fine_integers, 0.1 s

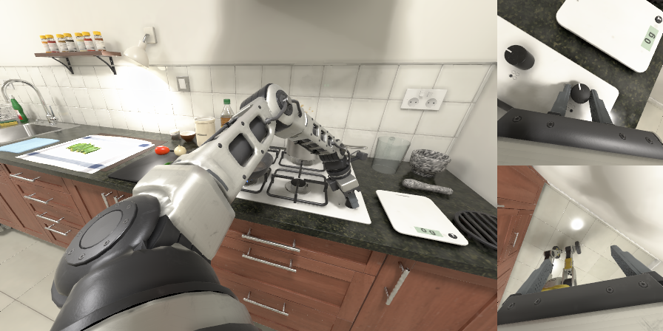R 388 -309 285, 0 0 -100, 0 -100 0, 110. L 623 385 29, 45 -23 -87, -44 -90 1, 35. Camera 81 81 424, 40 80 -46, 89 -45 0
38847,-30857,28471,-31413,-13,-6,11000,62282,38461,2898,28422,-6485,7591,3481

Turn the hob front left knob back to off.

38851,-30838,28474,-31415,-12,-5,11000,62295,38489,2896,28761,-5580,7689,2971
